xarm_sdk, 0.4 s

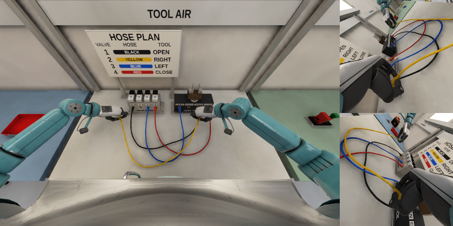R 431 -156 109, 21 0 -98, 36 93 8, 1, tips 18 35 105, 18 58 107, 7 45 62. L 436 268 107, 22 -1 -98, -36 93 -9, 2, tips 18 -35 106, 18 -58 107, 6 -45 62. Base. Head 0 56. Camera 109 0 635, 57 0 -82, 0 -100 0
right.set_servo_cartesian([430.8, -156.2, 108.9, 175.3, 11.4, 157.8])
right.set_gripper_position(11)
right.move_thumb(18.1, 35.0, 105.4)
right.move_index(18.5, 57.8, 106.7)
right.move_middle(6.6, 44.7, 62.1)
left.set_servo_cartesian([436.5, 268.1, 107.1, -174.9, 11.6, -158.1])
left.set_gripper_position(14)
left.move_thumb(17.9, -34.7, 105.9)
left.move_index(18.4, -58.0, 107.0)
left.move_middle(6.2, -44.7, 62.5)
base.move(0.0, 0.0, 0.0)
head.move(0.0, 55.5)

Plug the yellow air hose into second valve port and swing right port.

right.set_servo_cartesian([469.0, -126.3, 73.9, 173.3, 11.7, 173.9])
right.set_gripper_position(0)
right.move_thumb(20.2, 51.8, 96.3)
right.move_index(22.0, 42.3, 97.2)
right.move_middle(6.7, 44.7, 62.0)
left.set_servo_cartesian([469.0, 202.7, 72.1, -173.5, 11.7, -174.0])
left.set_gripper_position(0)
left.move_thumb(19.6, -47.7, 98.9)
left.move_index(21.0, -45.8, 100.0)
left.move_middle(6.2, -44.5, 62.3)
base.move(0.1, 0.0, 0.0)
